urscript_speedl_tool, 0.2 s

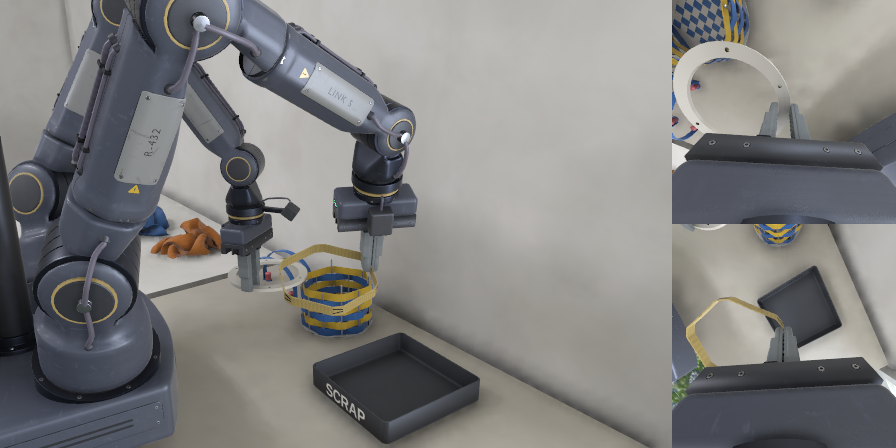R 47 331 846, -5 96 27, 98 0 18, 0. L -165 445 1039, 0 100 0, -36 0 -93, 16. Base. Camera 576, 0 31 95, 100 1 0

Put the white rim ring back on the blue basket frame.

speedl(in_tool([0.131, -0.176, -0.020, 0.00, 0.34, -0.02]), a=5) # right
rq_move(255) # right
speedl(in_tool([0.175, -0.123, -0.026, 0.01, -0.01, 0.02]), a=5) # left
rq_move(234) # left
set_base([0.000, 0.000, 0.00])
